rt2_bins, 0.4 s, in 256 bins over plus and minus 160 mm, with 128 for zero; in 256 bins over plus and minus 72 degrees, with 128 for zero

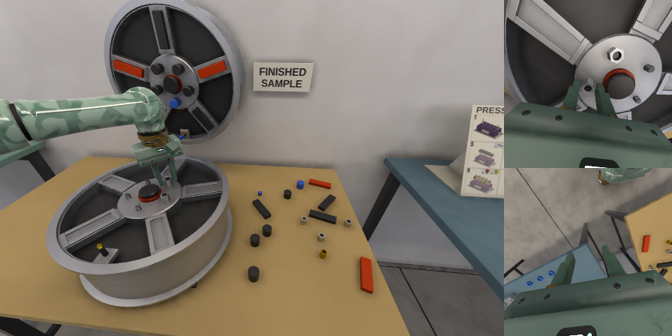R 390 -421 282, 1 0 -100, 0 100 0, 50. L 519 427 185, 0 0 -100, -85 52 0, 28. Base. Head 21 34. Camera 193 32 529, 77 30 -56, 37 -93 0

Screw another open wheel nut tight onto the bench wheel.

0 128 128 128 128 128 128 139 128 128 128 128 128 141 190 128 128 128 128 128
